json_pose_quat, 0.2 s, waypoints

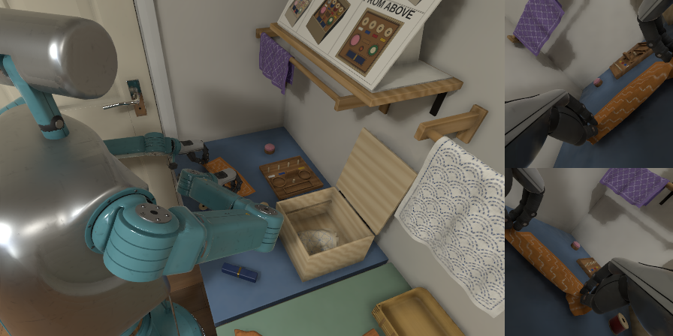R 495 -4 42, 32 -4 -95, 94 -12 33, 0, tips 14 44 123, 21 54 125, 2 50 123. L 530 187 42, 32 -6 -94, -93 17 -33, 0, tips 16 -44 123, 22 -55 125, 3 -51 123. Base. Camera -22 -539 807, 57 49 -67, 66 -75 2
{"right": {"position": [0.495, -0.004, 0.042], "rotation": [0.123, 0.739, 0.653, 0.111], "gripper": 0.000, "thumb": [0.014, 0.044, 0.123], "index": [0.021, 0.054, 0.125], "middle": [0.002, 0.050, 0.123]}, "left": {"position": [0.530, 0.187, 0.042], "rotation": [0.106, -0.633, 0.756, -0.129], "gripper": 0.000, "thumb": [0.016, -0.044, 0.123], "index": [0.022, -0.055, 0.125], "middle": [0.003, -0.051, 0.123]}, "base": [0.000, 0.000, 0.000]}

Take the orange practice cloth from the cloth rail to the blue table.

{"right": {"position": [0.479, -0.003, 0.031], "rotation": [0.128, 0.740, 0.651, 0.112], "thumb": [0.020, 0.076, 0.105], "index": [0.019, 0.029, 0.113], "middle": [0.005, 0.042, 0.119]}, "left": {"position": [0.514, 0.191, 0.031], "rotation": [0.111, -0.632, 0.756, -0.130], "thumb": [0.020, -0.075, 0.104], "index": [0.019, -0.031, 0.113], "middle": [0.004, -0.044, 0.119]}}
